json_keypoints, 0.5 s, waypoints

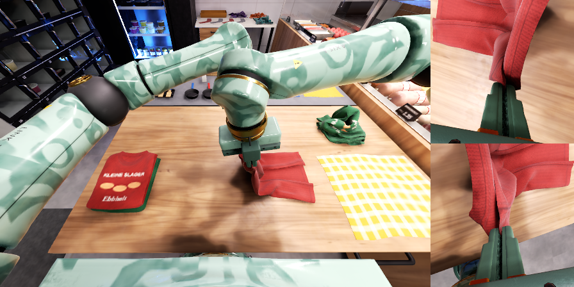R 335 -90 1042, 0 -25 -97, -1 -97 25, 3. L 499 -94 1036, -1 -27 -96, -1 96 -27, 3. Base. Head 0 52. Camera 147 -1 1351, 62 0 -78, 0 -100 0
{"right": {"points": [334.8, -60.2, 1158.6, 335.2, -79.3, 1039.5, 335.1, -101.2, 1045.2]}, "left": {"points": [500.6, -61.1, 1151.2, 498.7, -82.5, 1032.6, 499.0, -104.6, 1038.8]}, "base": [0.0, 0.0, 0.000], "head": [0.002, 0.901]}

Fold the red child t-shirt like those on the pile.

{"right": {"points": [334.6, -81.9, 1158.4, 334.8, -102.5, 1039.8, 334.7, -121.9, 1044.8]}, "left": {"points": [500.4, -82.7, 1151.0, 498.6, -105.8, 1032.9, 498.8, -125.1, 1038.3]}, "base": [0.9, 22.2, 0.000], "head": [0.005, 0.901]}
